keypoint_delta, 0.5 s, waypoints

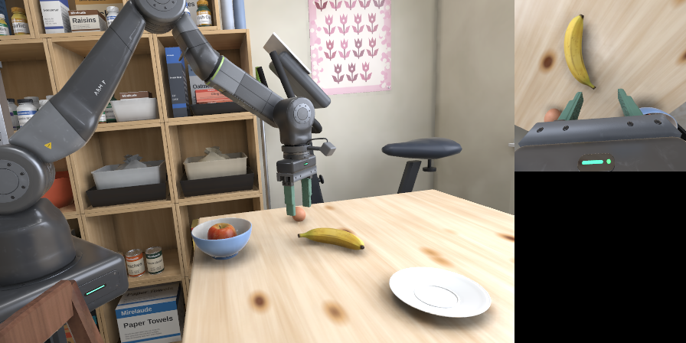R 85 230 732, -1 100 0, -62 0 -79, 65. Camera 338, -1 18 98, 100 8 0

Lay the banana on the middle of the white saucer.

R587538503503499499501500500
